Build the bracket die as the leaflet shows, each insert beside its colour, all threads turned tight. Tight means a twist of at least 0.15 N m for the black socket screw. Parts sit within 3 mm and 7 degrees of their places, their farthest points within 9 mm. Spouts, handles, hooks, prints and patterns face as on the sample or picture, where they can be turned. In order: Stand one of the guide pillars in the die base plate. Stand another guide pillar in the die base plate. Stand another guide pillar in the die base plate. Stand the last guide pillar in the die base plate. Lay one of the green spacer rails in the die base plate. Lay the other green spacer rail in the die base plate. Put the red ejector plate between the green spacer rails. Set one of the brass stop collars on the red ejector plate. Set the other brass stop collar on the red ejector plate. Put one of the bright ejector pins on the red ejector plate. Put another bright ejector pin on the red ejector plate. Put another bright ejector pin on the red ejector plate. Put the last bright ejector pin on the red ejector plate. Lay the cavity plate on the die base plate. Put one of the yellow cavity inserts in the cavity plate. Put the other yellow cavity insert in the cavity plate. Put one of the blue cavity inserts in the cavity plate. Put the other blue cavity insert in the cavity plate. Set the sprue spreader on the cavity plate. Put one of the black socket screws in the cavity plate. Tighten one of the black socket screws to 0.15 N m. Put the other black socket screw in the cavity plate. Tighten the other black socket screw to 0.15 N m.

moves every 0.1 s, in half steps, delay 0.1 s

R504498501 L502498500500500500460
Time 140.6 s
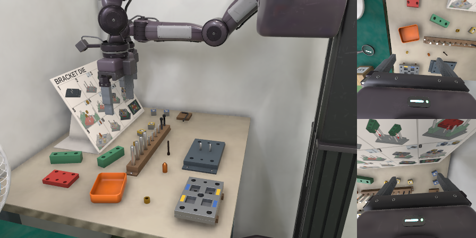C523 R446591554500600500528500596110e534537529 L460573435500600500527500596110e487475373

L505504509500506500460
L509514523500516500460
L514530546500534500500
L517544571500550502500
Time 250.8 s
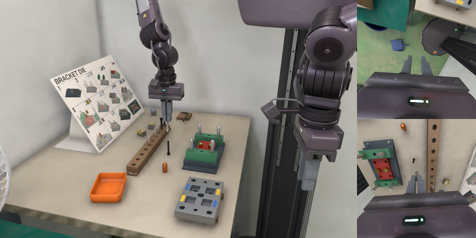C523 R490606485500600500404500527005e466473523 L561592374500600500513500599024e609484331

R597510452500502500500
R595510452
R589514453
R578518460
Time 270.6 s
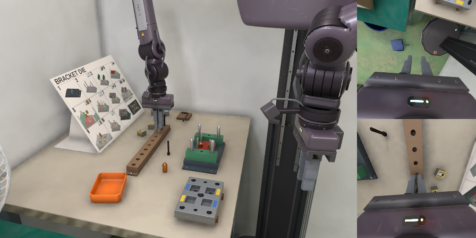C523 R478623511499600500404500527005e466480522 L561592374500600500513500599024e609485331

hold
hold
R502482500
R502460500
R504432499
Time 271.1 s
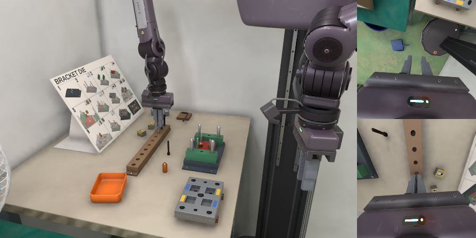C523 R478621511499600500404500527005e466478522 L561592374500600500513500599024e609485331

R513412494500496500500
R535418482500482500500
R556440469500466500500e516454504
R576466457500452500500
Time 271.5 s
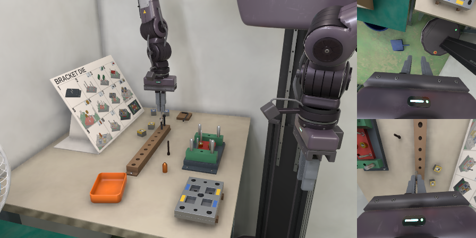C523 R482604508499600500402499518005e468462523 L561592374500600500513500599024e609485331

R589484449498446500500
R598492446498444500500
R596494446500442500500
R596494446500442500500
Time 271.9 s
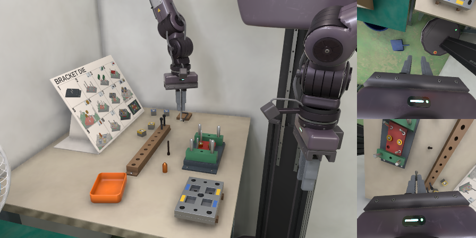C523 R502601497500600499403499476005e468465523 L561592374500600500513500599024e609484331

R593494448498444500500
R589504451498444500500
R578518458500446500500
R554542471500466502500
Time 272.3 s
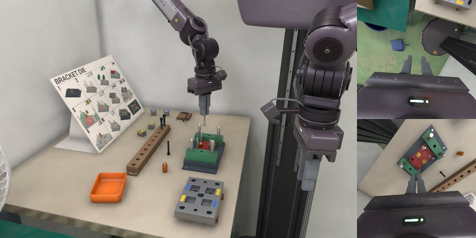C523 R521601486500600499422500438005e466483522 L561592374500600500513500599024e609484331

R530560486
R513556494
R504542499
R502522500
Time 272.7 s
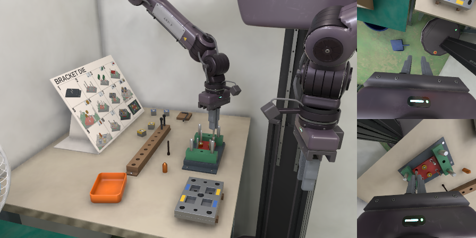C523 R527613482500600499428499430005e468501520 L561592374500600500513500599024e609484331

R502506500
hold
hold
R502500502
R501504504502500498500
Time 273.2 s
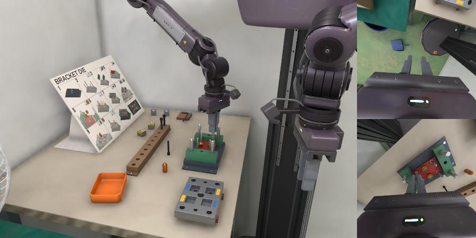C523 R527615482500600499428499431005e469503519 L561592374500600500513500599024e609484331

R502506502
R502506500
R502508500
R502510502
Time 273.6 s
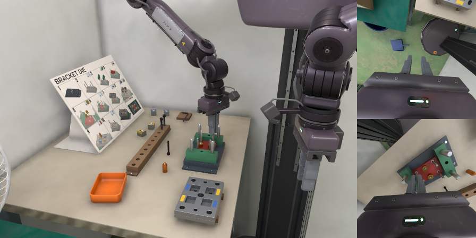C523 R527616483501600500428501431005e469503519 L561592374500600500513500599024e609484331

R502510502
R502510500
R502506500
hold
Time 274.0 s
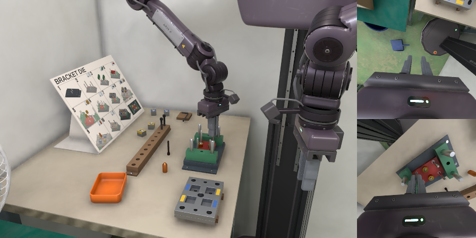C523 R527618483501600500428500431005e469505519 L561592374500600500513500599024e609484331

hold
R502500500500500502514
R502498500
hold
hold
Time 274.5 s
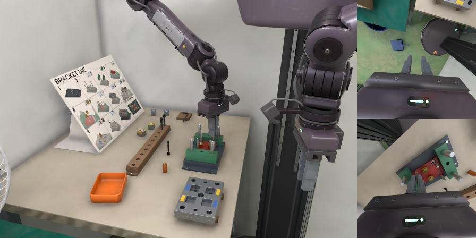C523 R527618482500600500428500431005e469505519 L561592374500600500513500599024e609484331

R502498502
R502494502
R502480500
R502464498500498500540
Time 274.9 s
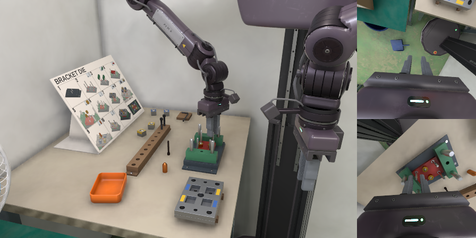C523 R526617483500600500428500431019e469504519 L561592374500600500513500599024e609484331

R500448486498492500540
R496442471498484500540
R492460455500464500540
R491484442500444500540
